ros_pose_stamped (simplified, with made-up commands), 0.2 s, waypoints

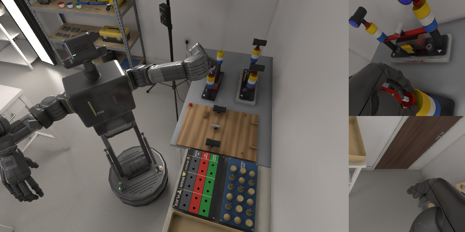R 380 -307 450, 0 0 -100, 100 0 0, 96, tips 15 -12 123, 21 106 124, 4 106 125, -13 107 122, -28 104 102. L 24 671 228, 0 -1 -100, -7 -100 1, 17, tips 16 -33 123, 23 -65 125, 6 -65 125, -10 -40 59, -21 -40 54. Base. Camera 848 19 1126, -56 25 -79, 46 88 -5
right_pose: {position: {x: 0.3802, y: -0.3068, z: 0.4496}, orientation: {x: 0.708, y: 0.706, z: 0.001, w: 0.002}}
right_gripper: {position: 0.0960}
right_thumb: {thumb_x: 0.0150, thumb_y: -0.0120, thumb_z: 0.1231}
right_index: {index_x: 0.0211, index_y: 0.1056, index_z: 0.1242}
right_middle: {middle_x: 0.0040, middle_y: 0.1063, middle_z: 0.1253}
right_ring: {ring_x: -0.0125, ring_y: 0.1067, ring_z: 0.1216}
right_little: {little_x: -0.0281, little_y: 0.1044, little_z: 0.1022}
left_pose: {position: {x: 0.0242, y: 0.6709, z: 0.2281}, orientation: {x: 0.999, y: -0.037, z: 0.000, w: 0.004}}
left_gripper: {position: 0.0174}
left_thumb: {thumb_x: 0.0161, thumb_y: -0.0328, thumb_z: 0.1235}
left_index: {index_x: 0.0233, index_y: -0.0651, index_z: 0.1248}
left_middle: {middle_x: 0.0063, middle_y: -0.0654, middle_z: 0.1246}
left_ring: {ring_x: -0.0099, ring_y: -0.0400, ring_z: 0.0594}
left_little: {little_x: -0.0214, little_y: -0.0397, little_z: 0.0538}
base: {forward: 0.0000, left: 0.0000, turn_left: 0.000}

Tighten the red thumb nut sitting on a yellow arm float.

right_pose: {position: {x: 0.3798, y: -0.3065, z: 0.4499}, orientation: {x: 0.708, y: 0.706, z: 0.001, w: 0.003}}
left_pose: {position: {x: 0.0246, y: 0.6711, z: 0.2275}, orientation: {x: 0.961, y: -0.277, z: 0.000, w: -0.001}}
left_gripper: {position: 0.0027}
left_thumb: {thumb_x: 0.0161, thumb_y: -0.0488, thumb_z: 0.1185}
left_index: {index_x: 0.0223, index_y: -0.0569, index_z: 0.1227}
left_middle: {middle_x: 0.0063, middle_y: -0.0579, middle_z: 0.1222}
left_ring: {ring_x: -0.0099, ring_y: -0.0408, ring_z: 0.0581}
left_little: {little_x: -0.0213, little_y: -0.0406, little_z: 0.0525}
